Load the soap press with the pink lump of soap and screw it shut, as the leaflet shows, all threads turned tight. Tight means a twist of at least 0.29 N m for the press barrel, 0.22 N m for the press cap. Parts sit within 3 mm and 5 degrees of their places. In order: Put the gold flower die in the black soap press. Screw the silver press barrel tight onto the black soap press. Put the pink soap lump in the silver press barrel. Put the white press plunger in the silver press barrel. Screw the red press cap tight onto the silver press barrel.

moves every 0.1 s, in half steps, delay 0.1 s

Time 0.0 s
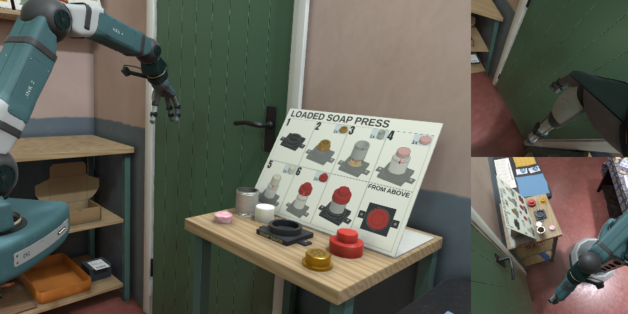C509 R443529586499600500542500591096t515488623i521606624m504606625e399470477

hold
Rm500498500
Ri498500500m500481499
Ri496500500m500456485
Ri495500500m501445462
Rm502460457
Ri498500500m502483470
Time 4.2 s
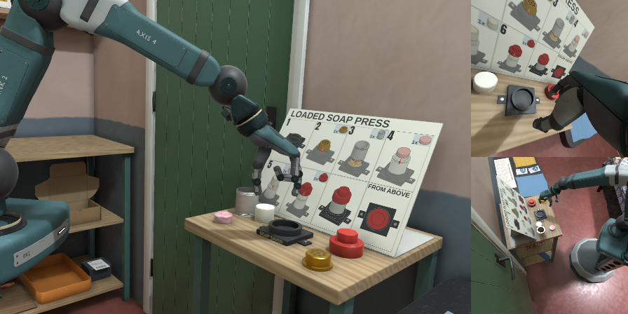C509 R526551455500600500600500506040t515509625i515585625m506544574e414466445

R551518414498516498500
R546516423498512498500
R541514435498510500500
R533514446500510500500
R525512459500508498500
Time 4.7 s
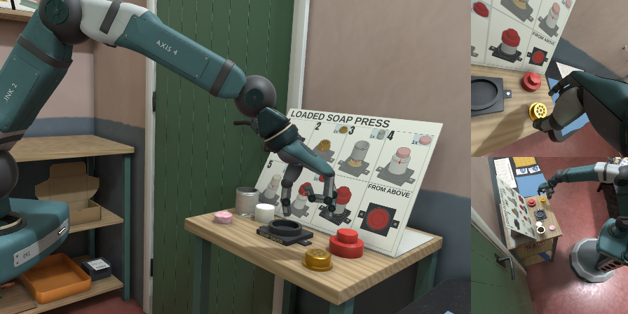C509 R538556435499600500600501493040t515509625i515585625m506544574e426472440

R518512470
R508510481498502500500
hold
hold
hold
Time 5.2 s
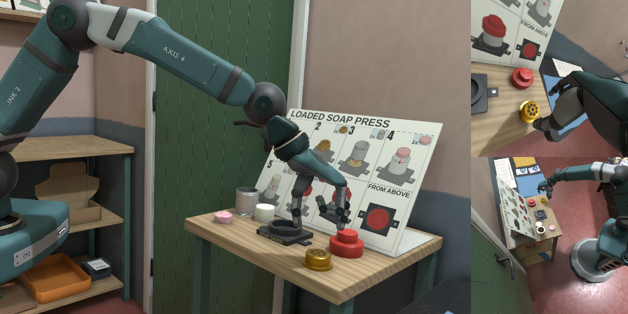C509 R541558430500600500600500490040t515509625i515585625m506544574e430475437

R502502500
R504512501
R504524502500500500500
R503534504
R503538504
R502534502
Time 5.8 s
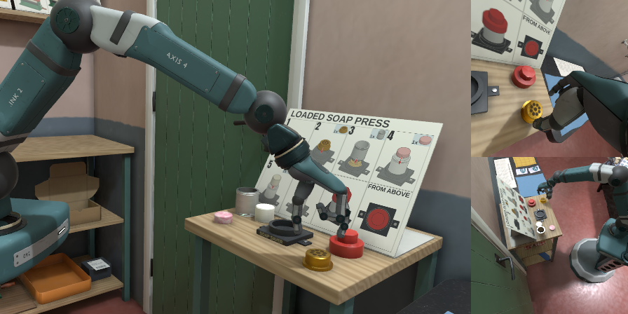C509 R542562430500600500600500490040t515509625i515585625m506544574e432476437

R502526500
R500514500
hold
hold
hold
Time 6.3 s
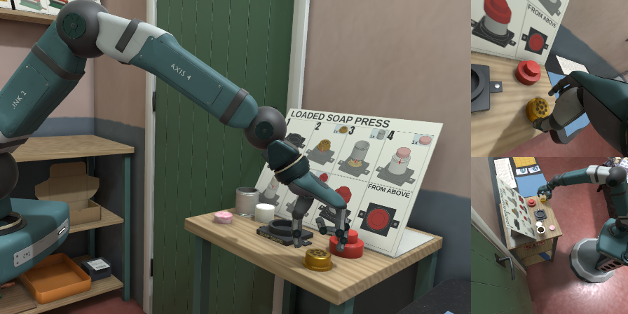C509 R542568431500600500600500490040t515509625i515585625m506544574e434478437

hold
R500508500t500505500i500495500
R500516500
R500520500i500495500
R500518500t500503500i500495500
R500514500t500503500i500495500
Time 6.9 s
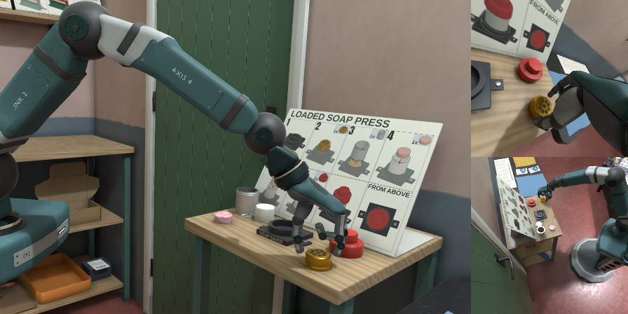C509 R542571431500600500600500490033t515513625i515580625m506544574e435479437

R500510500t500503500i500495500
R500506500t500504500i500495500
Rt500504500i500495500
Rt500504500i500499500
Rt500501500i500498500
Rt500508499i501491499m500500499
Rt501515497i502483496m500500497
Rt502519496i503479495
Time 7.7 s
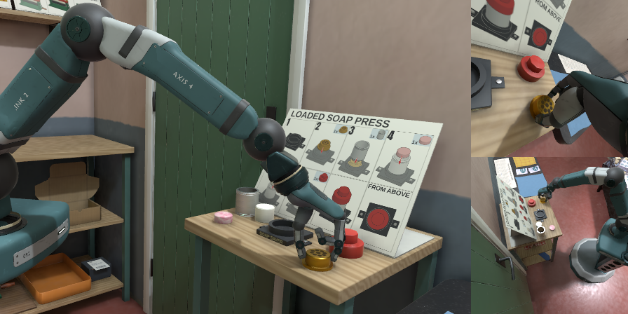C509 R543573431500600500600500490025t515519625i515574626m506544573e436479437

Rm500500497
Rt501520496i502479495m500500497
Rm500500497
R500498500m500500497
R500488502
R497476506500498500500t502520495m500500497
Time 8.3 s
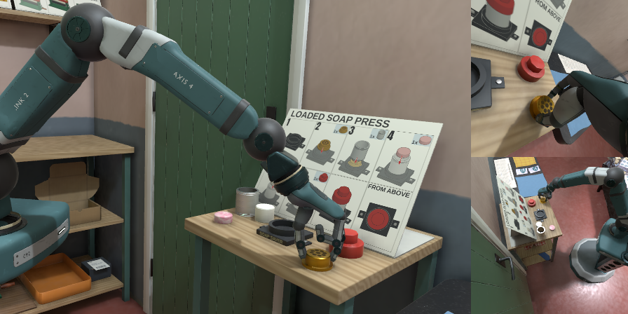C509 R543573431500600500600500491024t515519625i515572625m506544568e436479437

R493466523500496500500
R487466543500492500500m500500497
R480468562500488500500
R476472576500486500500
R476478582500486500500m500501499
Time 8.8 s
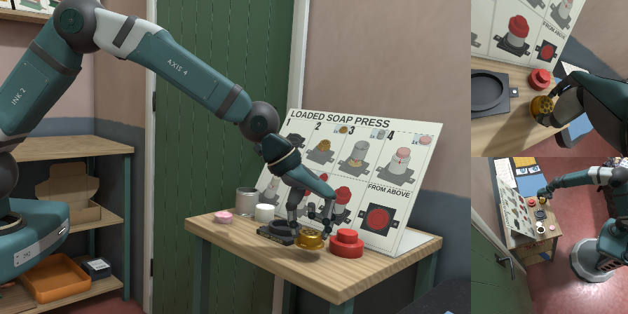C509 R539566441500600500600500498024t516519624i515572625m506544564e431476440

R476484582500486500500
R478488576500486500500
R479492568500488500500
R483498558502490500500
R486504549500492500500
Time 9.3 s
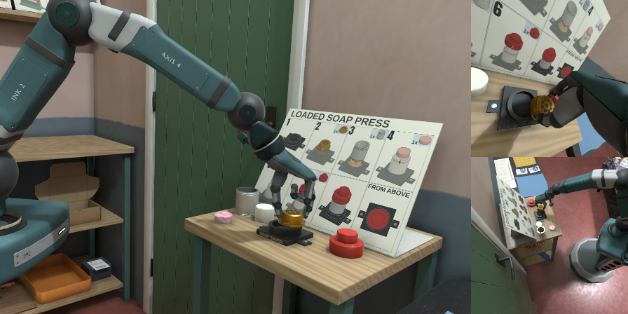C509 R533563461500600500599500510024t516519624i515572625m506545563e426472446

R492508533500494500500
R495512522
R497508510
R498502504500500500500
hold
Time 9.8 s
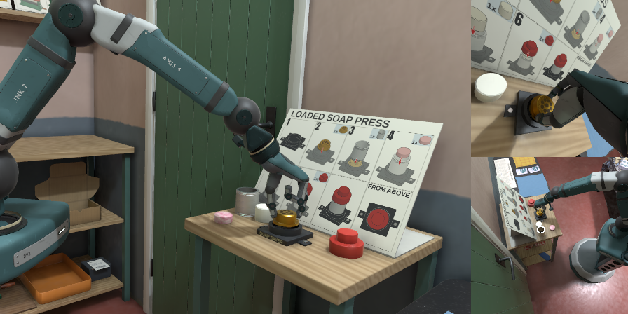C509 R532566467500600500599500514024t516519624i514572625m506545563e426472448

hold
Rt500520495
hold
hold
R500500500
R500502500
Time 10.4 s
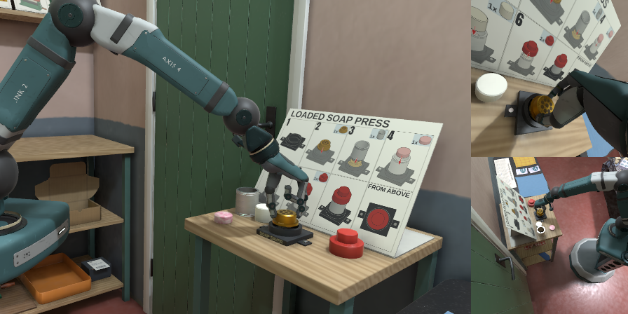C509 R532566467500600500599500514024t515519624i515572625m506545563e426472448

R500506500
R500506500
R500506500
R500506500
R500508500
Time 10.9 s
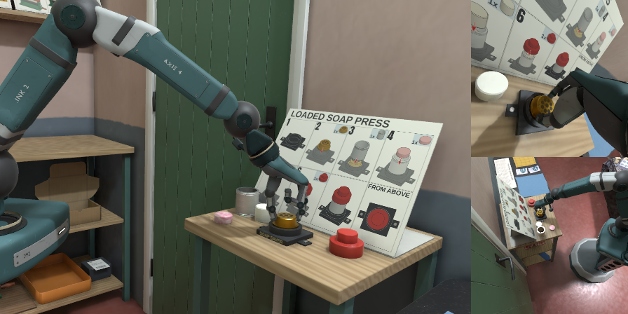C509 R532568467500600500599500514024t515519624i515572625m506545563e427473448

R500506500
R498502500
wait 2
R500502500t500515497i502484496
Rt500505499i501494499
Rt500499500i500501500
Rt500497500i500503500
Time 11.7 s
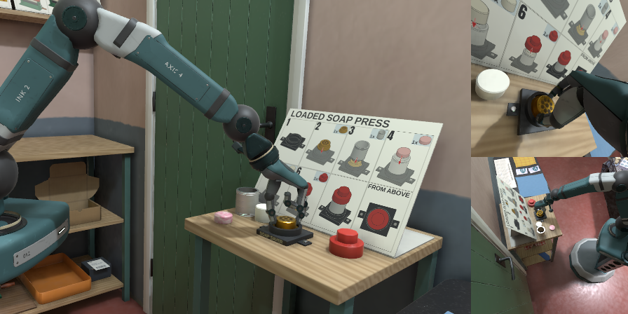C509 R532569467500600500599500514024t515519624i514573626m506545563e427473448

Rt500495500i500505500
Rt500483500i500518500m500499505
Rt501478499i501522499m500498507
Rt500484499i501525498m500499507
Rt500497500i501526498m500500506
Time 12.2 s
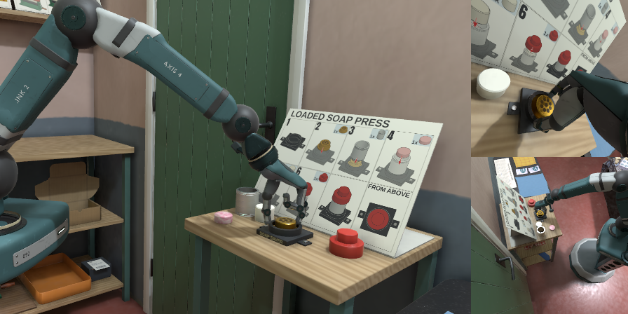C509 R531569467500600500599500514041t515504624i515577626m506543567e427473448

Rt500503501i501527497
Rt500504501i501529496m500501503
Ri501531495
Rm500500501
R502500500i499494501
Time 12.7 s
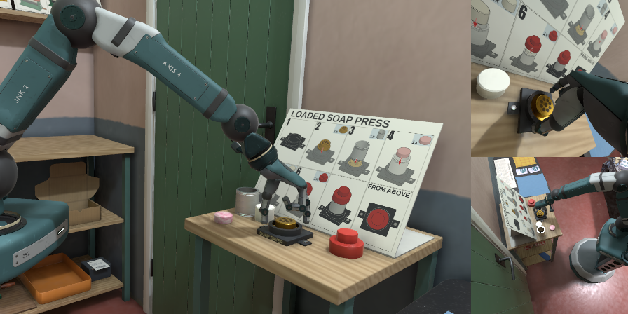C509 R531569467500600500599500514056t515502625i516603623m506544574e427473448

Ri499484504
Ri499485503
hold
hold
R500496500i500499500
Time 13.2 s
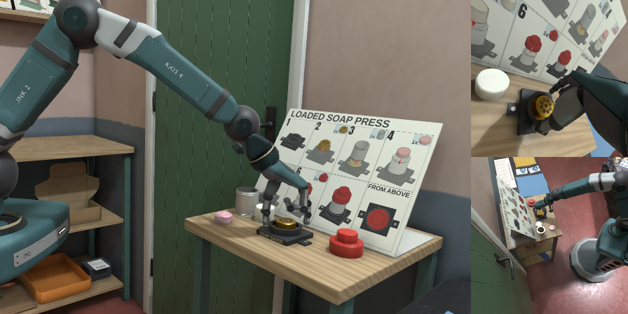C509 R532570467500600500599500514050t515502625i515592625m506544574e428474448

R500484500
R498472504500498500500
R487466523500496500500
R476466543500492500500
R464468562500486500500
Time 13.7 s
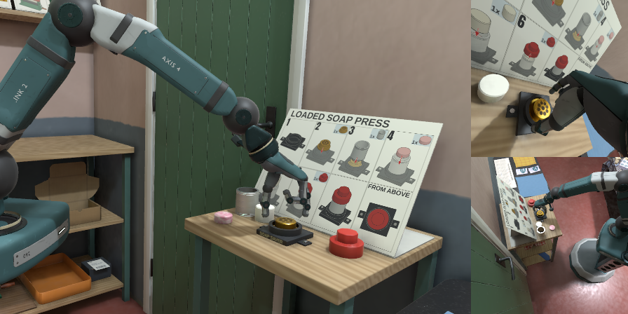C509 R531564469500600500599500515050t515502625i515592625m506544574e425472449

R456470577500484500500
R453476585500482500500
R453480587500482502500
R457486581500482502500
R460492574500484500500
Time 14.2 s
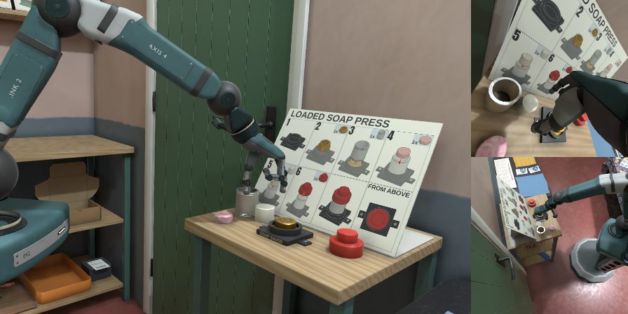C509 R520557488500600500595500530050t515502625i515592625m506544574e416468452

R466500562502488500500
R473506551502490500500
R481512536500492500500
R487514523
R495510509
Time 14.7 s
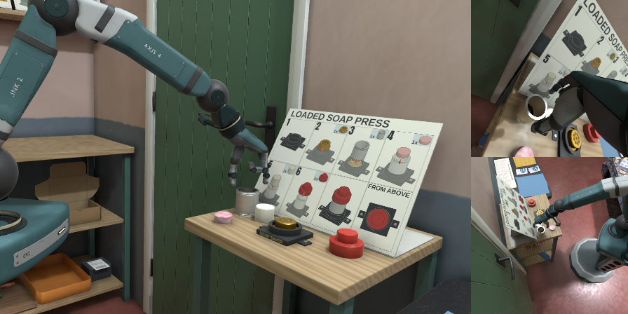C509 R512558503501600500591500541050t515502625i515592625m506544574e414467456

R498504504
R500500502500500500500
hold
R500500500
hold
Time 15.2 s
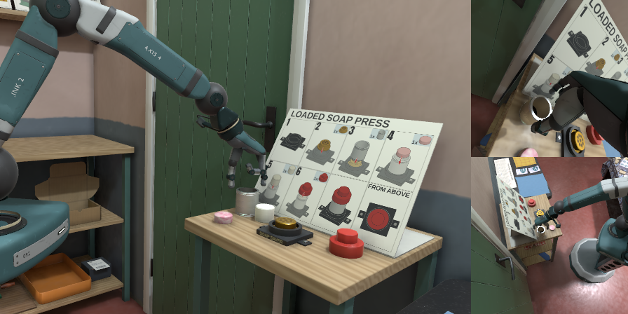C509 R511559504500600500591500541050t515502625i515592625m506544574e414468456

R500502500t500504500i500494500
R500510500
R500518500i500494500
R500522500t500504500i500494500
R500522500i500494500
R500516500t500503500i500494500
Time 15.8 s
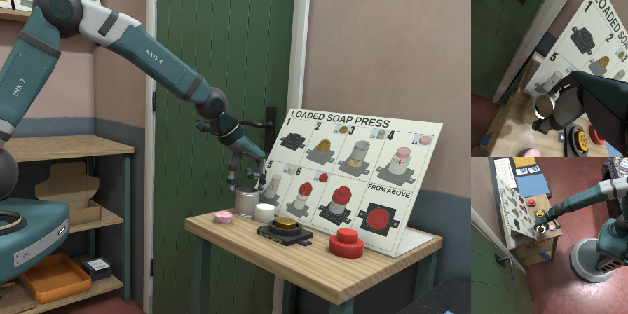C509 R511562504500600500591500541042t515506625i515584625m506544574e415468457

R500512500t500503500i500501500
Rt500503500i500502500
Rt500503500
Rt500499500
Rt500506500i500492500m500500499
Rt501513499i501485499m500500497
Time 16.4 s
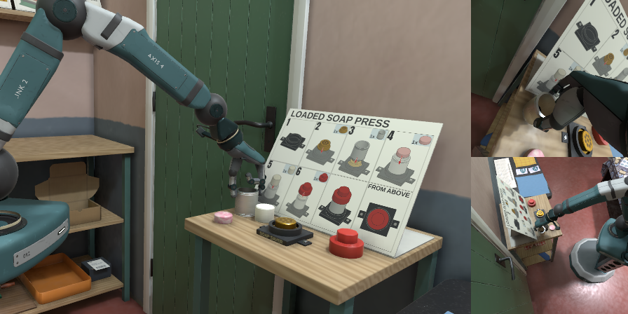C509 R511565504500600500591500541038t515510625i515583625m506544574e416469457

Rt502520497i502480497
Rm500500497
Rt501521497i502479497m500500497
Rm500500497
Rm500500497
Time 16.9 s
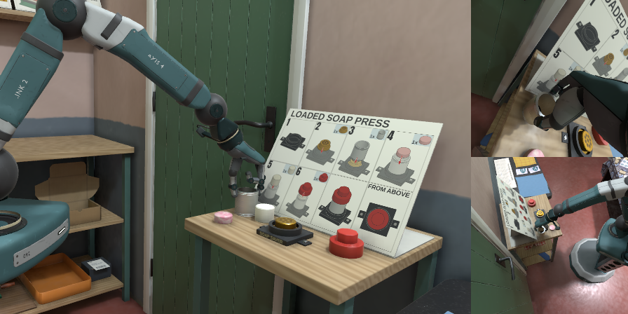C509 R511565504500600500591500541033t516513624i516579625m506544570e416469457

R500498500m500500497
R500486500
R500468500i501480496m500500497
R501450496
R503434492500502500500
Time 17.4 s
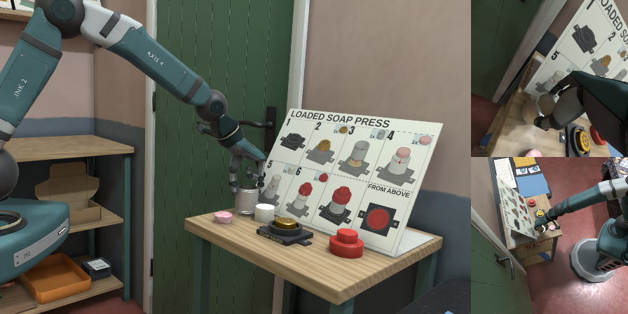C509 R511562504500600500591500541034t515512624i515579626m506544566e415468457

R508420485500504500500m500501498
R513414475500506500500
R521416462500508500500
R529424449500512500500
R537442434500514502500
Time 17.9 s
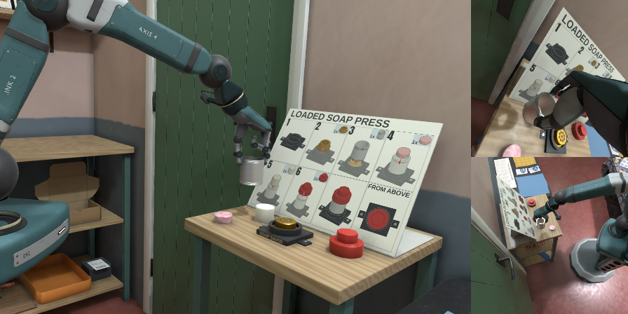C509 R514541499500600500593499537034t515512625i515578625m506545563e409466453

R542460425500516500500
R545486417500518500500
R545510415500518500500
R542538423498514500500
R537556434498512500500
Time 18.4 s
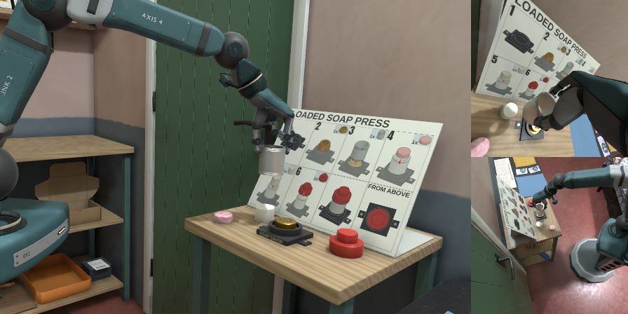C509 R525534480500600500597500522034t515512625i515578625m506545563e413466449

R527566449500510500500
R517568462500508498500
R509562477
R506552487
R503540494
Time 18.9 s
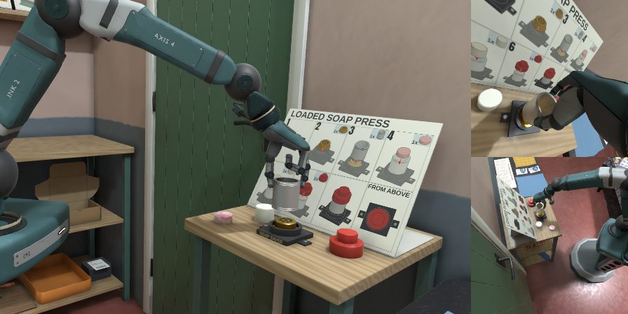C509 R531550468500600500599500515034t515512625i514578625m506545563e420470448

R501528496
R500514498500500500500t500521497i503480496
hold
hold
hold
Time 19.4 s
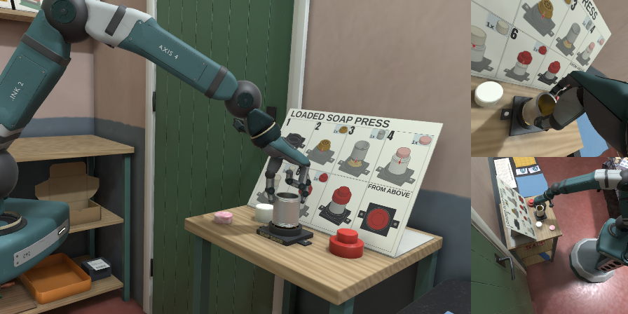C509 R532557467500600500599500514034t515512624i516578625m506545563e423471448

R500500500
R500502500
R500504500
R500504500
R500504500
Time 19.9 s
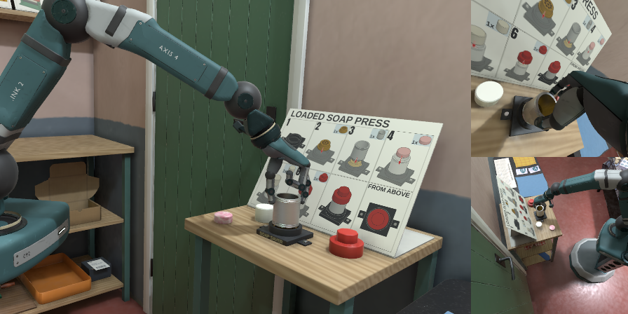C509 R532558467500600500599500514034t514512624i516578625m506545563e423471448

hold
R500500500
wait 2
R498498500t501511499i501490499
R496496499t500499500i500499500
R496496499t500498500i500502500
R498496504t500496500i500503500
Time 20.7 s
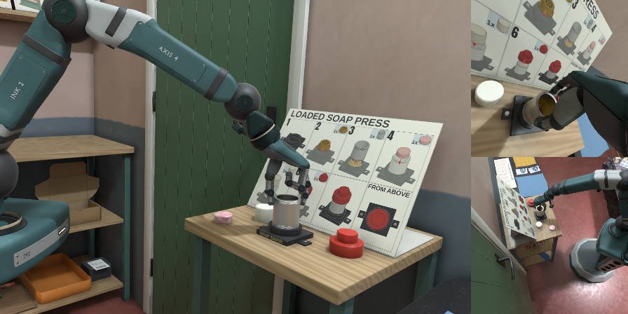C509 R532558467500600500599500514036t514511625i516581626m506545563e423471448

R495498524500496500500
R489500541500492500500t500498500
R478500517500496500500t501500500m500499503
R472500478500504500500m500500506
R491498440500512500500t500501500m500500506
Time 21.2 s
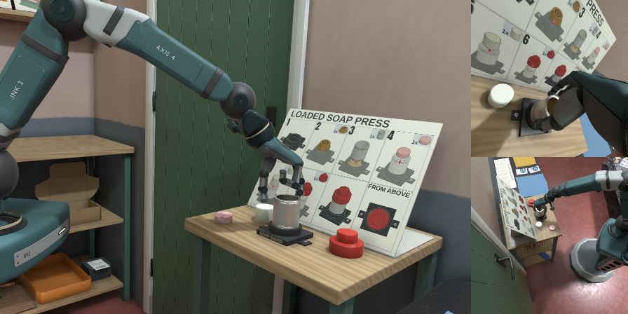C509 R528558471500600500599500517041t515509625i516585626m506544565e421470449

R516500421500516502500t500501500i498494500m500500506
R536500442i498487500
R544500485i498489500
R533502539500494500500i499498500m500500502
R511502572500486498500i500502500
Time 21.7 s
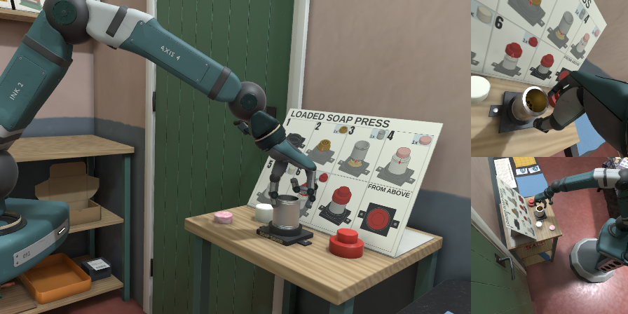C509 R535558462499600500599501510038t514509624i515580625m506544572e424472446

R482498576500486498500t504504500
R464500558500490498500t508512501
R457500505500498500500t505510500
R463498457500506500500t501503500m500500501
R491500428500514500500t499499500
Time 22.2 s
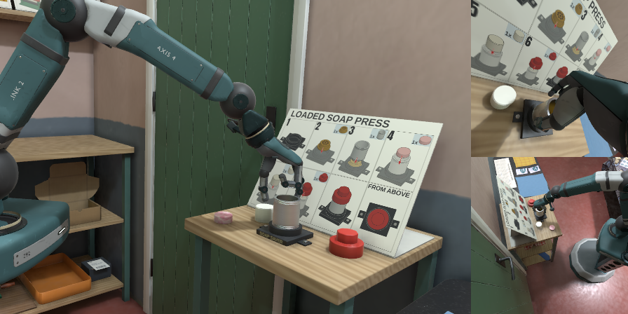C509 R528558472500600500598500518037t516512624i516584625m506544573e422470449

R518502420500516502500
R536502442500512502500i498487501
R544500485500504500500i499490500
R533502539500494500500i499498500
R511500572500486500500i500501500
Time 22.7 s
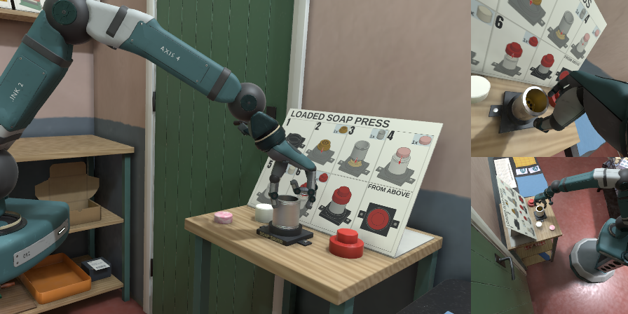C509 R535558462500600500599500510038t514510624i515581625m506544574e424472446

R482498576500486498500i500502500
R464500558500490498500t508511501
R457500507500498500500t505510500i500501500
R465498459500506500500t501503500
R491500428500514500500t499499500
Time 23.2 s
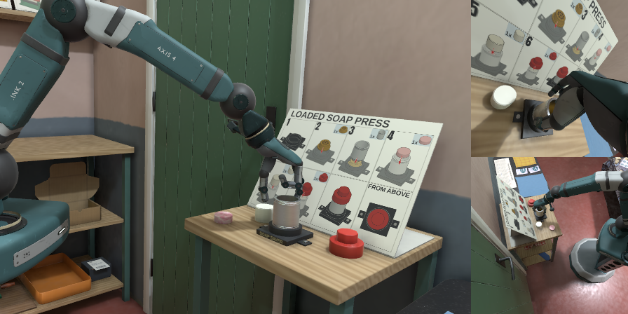C509 R528558472500600500598500518037t517512624i515583625m506544574e422470449

R518502418500516502500
R534502442500512502500i498488500
R544500487500504500500i499490500
R533502539500494500500i500498500
R511500572500486500500i500501500
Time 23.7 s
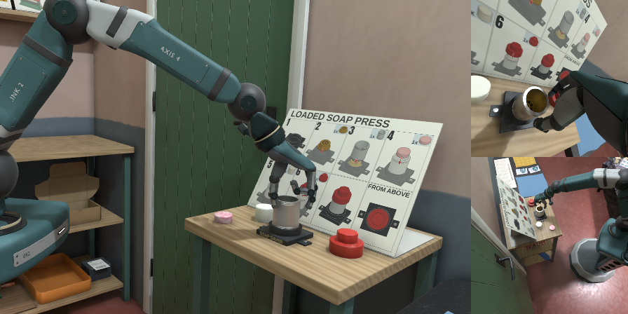C509 R535559462499600500599501510038t514509624i515581625m506544574e425472446

R482498576500484498500
R464500558500488498500t507511501
R459500507500498500500t504510500
R465498459502508500500t501503500
R491500428502514500500t499499500
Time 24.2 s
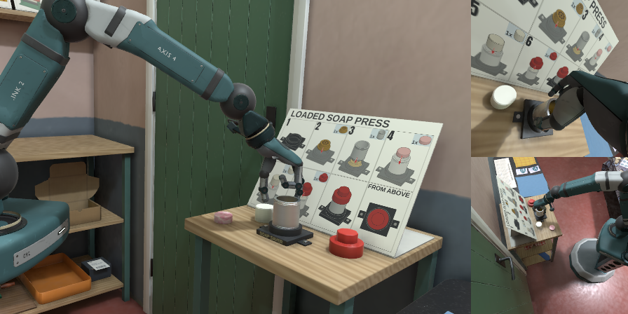C509 R528559472500600500598500518036t516512624i515583625m506544574e422470449

R517502417500516500500
R534502440500512502500i498488501
R544500487500504502500i500491501
R533502539500492500500i500498500
R511500572500486498500i500501500
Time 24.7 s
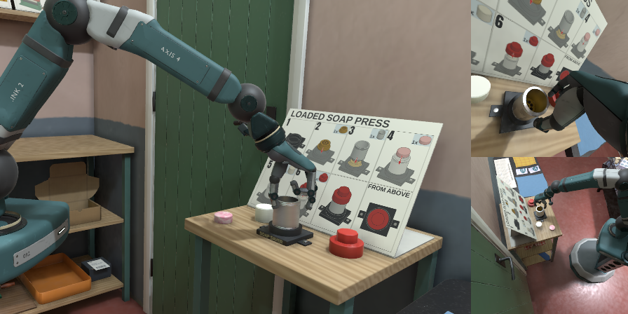C509 R535559462499600500599501510038t514509624i515581626m506544574e425472446

R482498576500486498500i500502500
R468500562500488500500t507511501
R474500533t505510501
Rt501503500
R498500504t499499500
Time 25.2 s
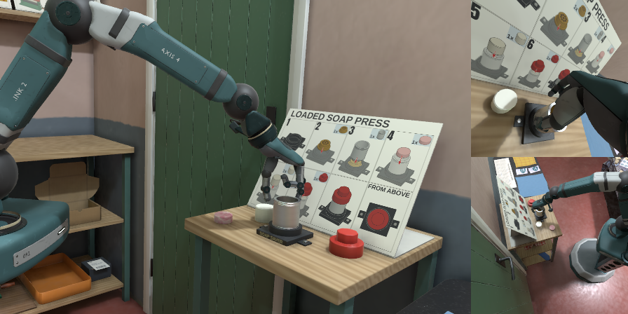C509 R530559476500600500598500520036t516512625i515583626m506544574e423471450

R498502504500500500500
R498500502
R499500496
R487500474500504500500
R476502449500508500500
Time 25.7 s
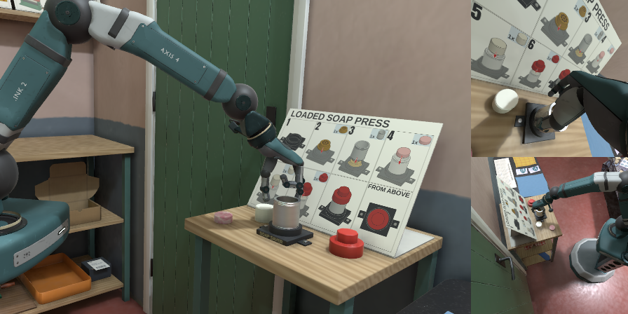C509 R530559475500600500598500520038t515511624i515583626m506544574e423471450

R491500426500514500500
R517500417500516500500
R534500436500512500500i498488500
R543500479500504500500i499490500
R536502533500494500500i500498500
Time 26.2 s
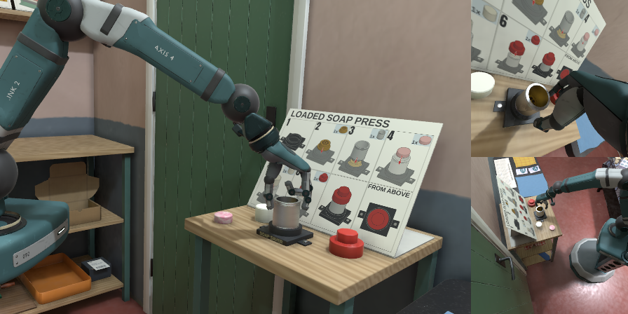C509 R532559460500600500600500510038t515510624i515583625m506544574e422470446

R514502568500488500500i500501500
R486498577500486498500t504503500
R468498564500488498500t508510501
R460500517500496500500t506511500i500501500
R462500469500504500500t501503500
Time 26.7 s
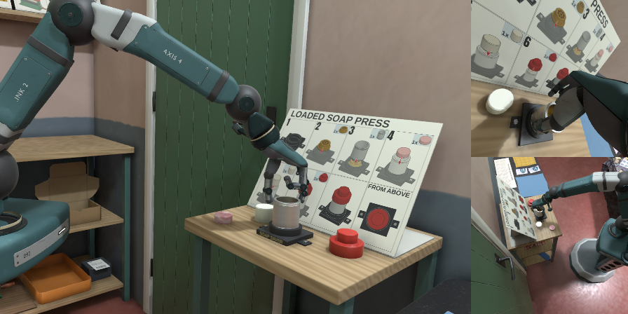C509 R531559475500600500598500519039t515509624i515583625m506544574e424472450

R484500433500512500500t499500500
R510500419500516502500
R531500431500514502500i498490500
R542500469t500499500i499489500
R537502525500496500500i500497500
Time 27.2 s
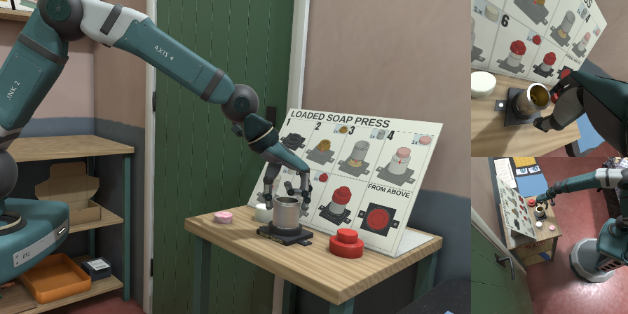C509 R532559460500600500600500510038t515511624i515584625m506544574e422470446

R520502561500490500500
R492498576500486498500i500502500
R471500571500486498500t507509501
R460500529500494500500t506512501
R458500481502504500500t502505500
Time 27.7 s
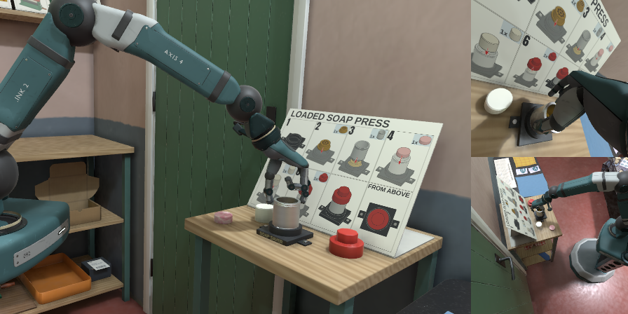C509 R531560475500600499598500520040t515509624i515583625m506544574e425472450

R480498439502512500500t499501500
R504500420500516500500t499499500
R527502427500514502500i498491501
R540500459t500499500i499488501
R541502513500498500500i500495500
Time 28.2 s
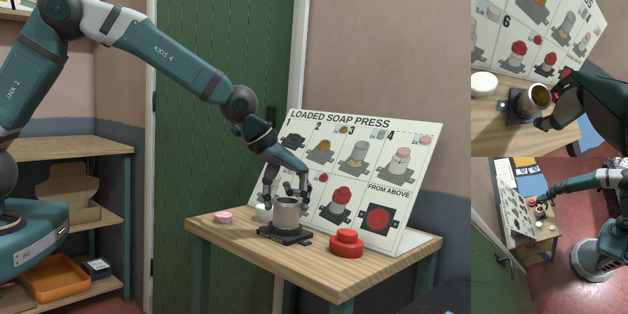C509 R531559460500600500600500509038t515511624i515584625m506544574e422470446

R525502554500490500500i501500500
R497498574500486498500i500502500
R476498576500486498500t506507501
R463498540t507512501
R457500491500500500500t503506500
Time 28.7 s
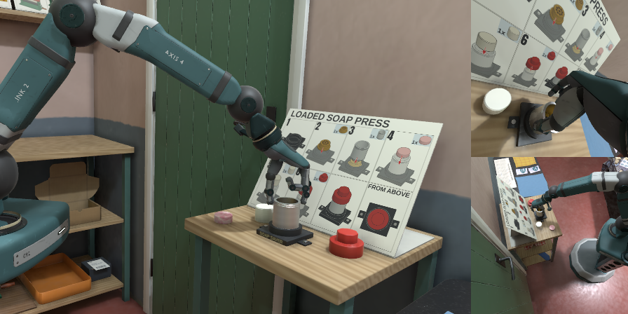C509 R532560475500600500598500519040t515508625i515583625m506544574e425472450

R473498446500510500500t500501500
R498500423500516500500t499499500
R524502424500514502500i499493500
R537500448500510502500i499487501
R542502501500500500500i500493500
